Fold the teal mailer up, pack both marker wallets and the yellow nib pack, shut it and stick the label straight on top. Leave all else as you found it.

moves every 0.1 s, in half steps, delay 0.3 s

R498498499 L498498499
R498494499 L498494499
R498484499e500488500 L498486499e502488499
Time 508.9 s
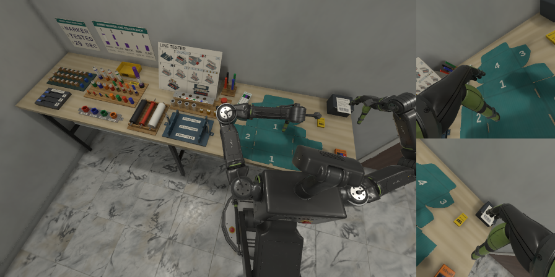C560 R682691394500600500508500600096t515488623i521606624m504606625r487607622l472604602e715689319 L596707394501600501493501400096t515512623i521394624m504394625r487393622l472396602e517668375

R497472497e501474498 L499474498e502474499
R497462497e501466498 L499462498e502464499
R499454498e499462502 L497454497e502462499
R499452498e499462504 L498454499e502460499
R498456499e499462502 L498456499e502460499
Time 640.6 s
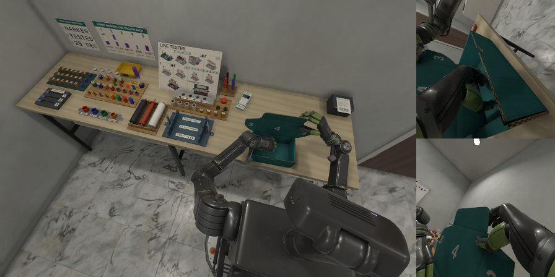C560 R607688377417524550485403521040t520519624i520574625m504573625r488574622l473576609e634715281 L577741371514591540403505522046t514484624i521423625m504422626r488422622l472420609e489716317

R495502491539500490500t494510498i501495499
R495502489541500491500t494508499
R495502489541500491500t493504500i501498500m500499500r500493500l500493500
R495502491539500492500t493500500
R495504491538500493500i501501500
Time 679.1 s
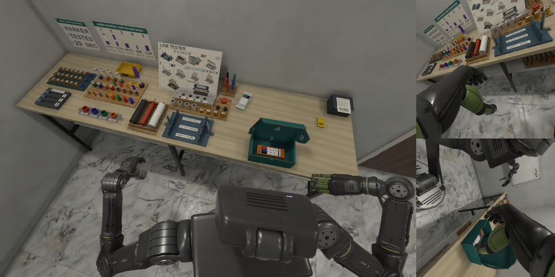C560 R614691303487587547401493486070t515504624i521589625m504589625r488590622l473591608e638690228 L416712329512599508516506401066t515494625i521412625m504412625r487412621l473410609e409704237

B526524516
R493498504 B531529519
B536534522
B539537524
B543540527
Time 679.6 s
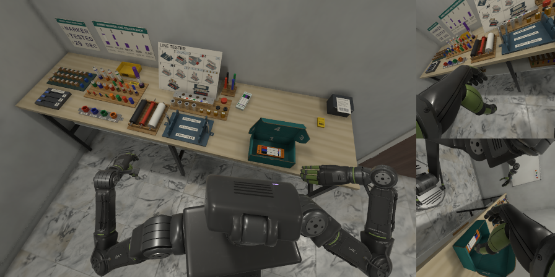C560 R604692314485587546402493483070t515504624i521589625m504589625r488590622l473591608e630690240 L405712333512599508520506402066t515494625i521412625m504412625r487412621l473410609e400704241

B546543529
B548546530
B549547531
B550548532
B551548532
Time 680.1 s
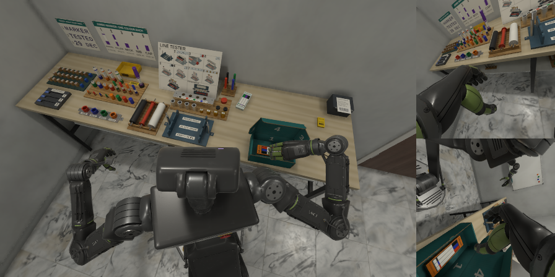C560 R574692341481587545404493473070t515504624i521589625m504589625r488590622l473591608e607690270 L374712341511599509529506405066t515494625i521412625m504412625r487412621l473410609e378704248

B549547531
B548545530
B545542528
B542540526
B538537524
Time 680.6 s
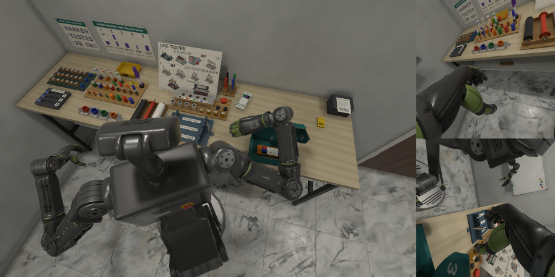C560 R532692371476587542408493462070t515504624i521589625m504589625r488590622l473591608e573690304 L333712346510599511540506409066t515494625i521412625m504412625r487412621l473410609e349704254

B534532521
B530527518
B524522515
B518516512
B512511508
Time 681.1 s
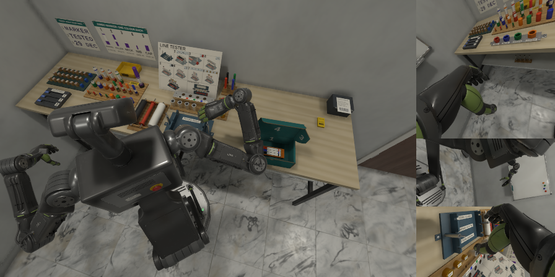C560 R496692391472588539412493453070t515504624i521589625m504589625r488590622l473591608e544690328 L300712347509599511549506413066t515494625i521412625m504412625r487412621l473410609e326704257

B506506503
hold
hold
hold
hold
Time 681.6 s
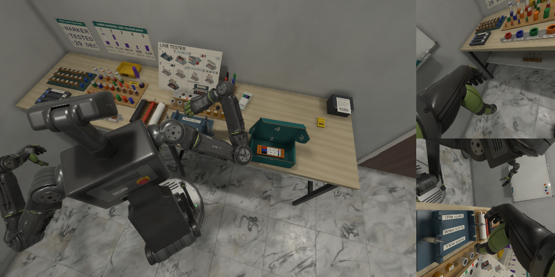C560 R481692398470588538414493450070t515504624i521589625m504589625r488590622l473591608e532690337 L287712346509599512553505415066t515494625i521412625m504412625r487412621l473410609e316704258

hold
R499500502498502501500
R505504511491514499500
R514508517484528496500
R519510521482532497500
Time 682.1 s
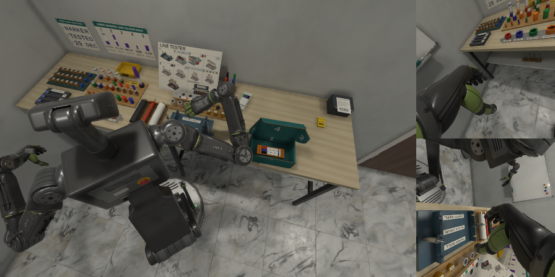C560 R482692397470587539414493450070t515504624i521589625m504589625r488590622l473591608e532690336 L288712346508599512552506415066t515494625i521412625m504412625r487412621l473410609e316704257

R520510523480534498500
R518510524480534498500
R517510522480534498500e502496501
R519510521482534497500e497508509
R517510522482534497500
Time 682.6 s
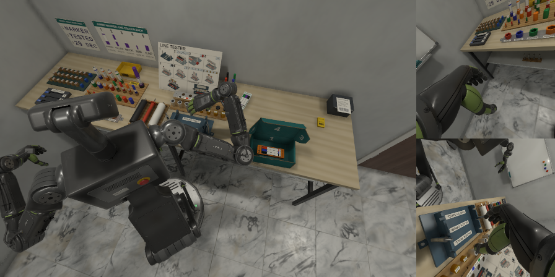C560 R486694401480593532404489472070t515504624i521589625m504589625r488590622l473591608e533688336 L288712346508599512552506415066t515494625i521412625m504412625r487412621l473410609e316704258

R517510522480534498500
R517510522480534498500
R519510521480534498500e498506513
R519510521482534497500e495514516
R520510523483534499500e501500510
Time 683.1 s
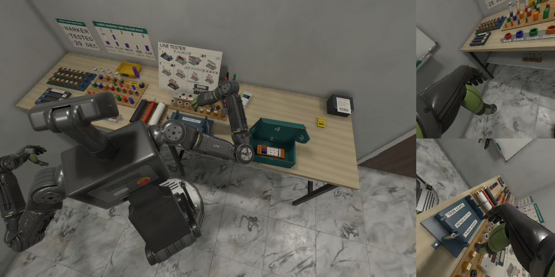C560 R492698406491598518401490506070t515504624i521589625m504589625r488590622l473591608e533688337 L288712346508599512552506415066t515494625i521412625m504412625r487412621l473410609e316704258

R520512523481534500500
R519510521481534500500
R519510521483534499500e500500513
R519510521483534499500e495512518
R519510521483534499500
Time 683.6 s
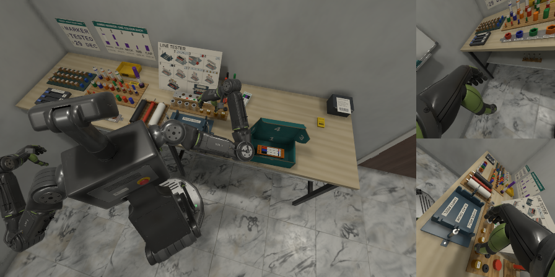C560 R497701411496600501408495539070t515504624i521589625m504589625r488590622l473591608e534687340 L288712346508599512552506415066t515494625i521412625m504412625r487412621l473410609e316704258

R520510523483534499500
R519510521485534498500
R519512521485534498500
R522512523483534499500
R522512523483534499500
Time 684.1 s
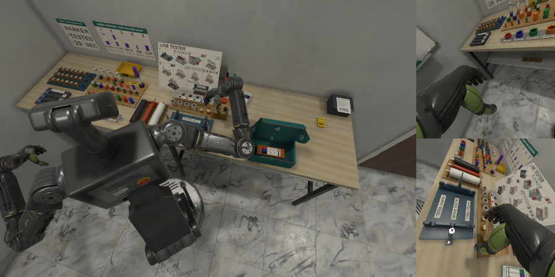C560 R503704416494599486426505567070t515504624i521589625m504589625r488590622l473591608e534687344 L288712346508599512552506415066t515494625i521412625m504412625r487412621l473410609e316704258

R519512521485536498500
R519510521486536496500
R520510519486536496500e496506520
R520510519487536498500e494510521
R521512521487536498500
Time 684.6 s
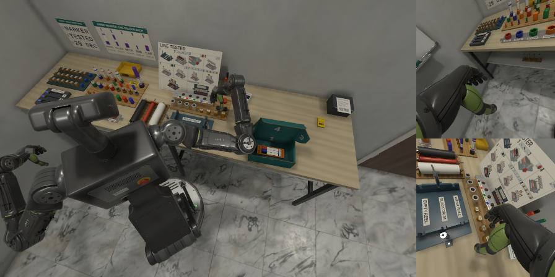C560 R509708422488595473452519586070t515504624i521589625m504589625r488590622l473591608e535684347 L288712346508599512552506415066t515494625i521412625m504412625r487412621l473410609e316704258

R521512521487534498500
R521512521487536498500
R521512521486536496500
R521510521488536495500
R520510519490536495500
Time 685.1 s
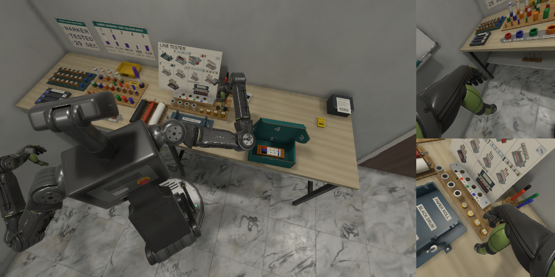C560 R515711427480591465484532593070t515504624i521589625m504589625r488590622l473591608e535683351 L288712346508599512552506415066t515494625i521412625m504412625r487412621l473410609e316704258

R519510519492536494500
R519510519490538495500
R518510518490538495500
R520510517491536492500
R520512519491536492500
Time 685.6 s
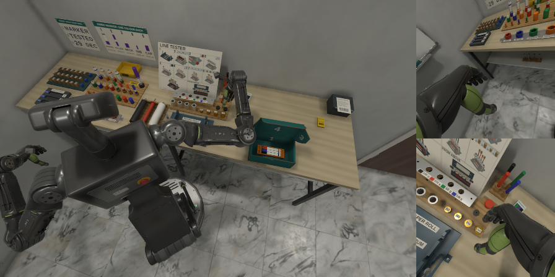C560 R521715432471588463518543589070t515504624i521589625m504589625r488590622l473591608e536681355 L288712346508599512552506415066t515494625i521412625m504412625r487412621l473410609e316704258

R521510521491538492500e503480518
R520510519493536492500
R520510517495536491500
R518510518496538489500
R518510518496538489500
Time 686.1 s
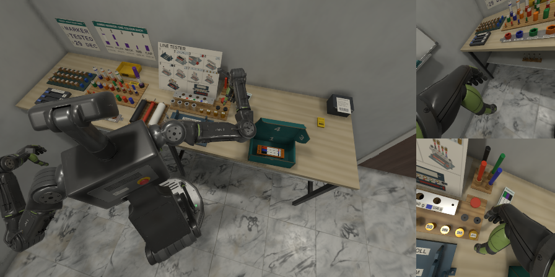C560 R526718437464587467550548572070t515504624i521589625m504589625r488590622l473591608e536677360 L288712346508599512552506415066t515494625i521412625m504412625r487412621l473410609e316704258

R516510518495536491500
R518510518496536489500
R518508518498536488500
R518510518498536486500
R518510518500536485500
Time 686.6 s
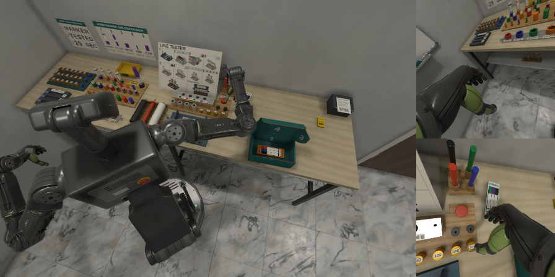C560 R532722442462589476576545547070t515504624i521589625m504589625r488590622l473591608e536673366 L288712346508599512552506415066t515494625i521412625m504412625r487412621l473410609e316704258

R518510518502534485500
R516510518501534483500
R515510516501536483500
R515508516503536482500
R514510517503534482500
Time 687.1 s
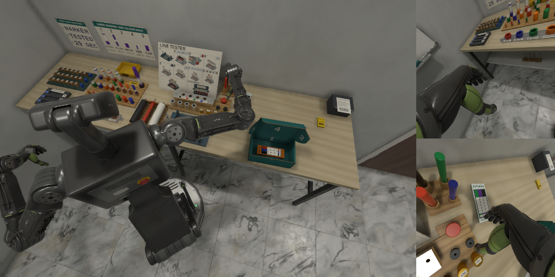C560 R538725448468594487592534517070t515504624i521589625m504589625r488590622l473591608e535668373 L288712346508599512552506415066t515494625i521412625m504412625r487412621l473410609e316704258

R512510517505532482500
R514510517507532481500
R514512519506532479500
R516512518506532479500
R514510517506532479500
